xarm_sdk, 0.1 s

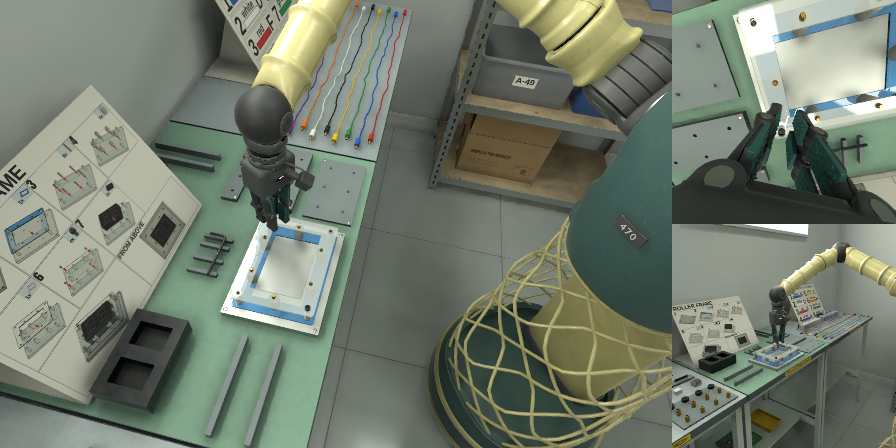R 733 -300 928, -1 0 -100, 89 46 -1, 18. Base. Camera 843 234 1568, -26 -57 -77, -94 34 6
arm.set_servo_cartesian([733.5, -299.5, 928.3, -179.5, -0.2, 117.6])
arm.set_gripper_position(137)
base.move(0.0, 0.0, 0.0)

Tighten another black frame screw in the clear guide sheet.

arm.set_servo_cartesian([729.5, -302.4, 928.1, -179.9, -0.7, 143.1])
base.move(0.3, 0.1, 0.0)
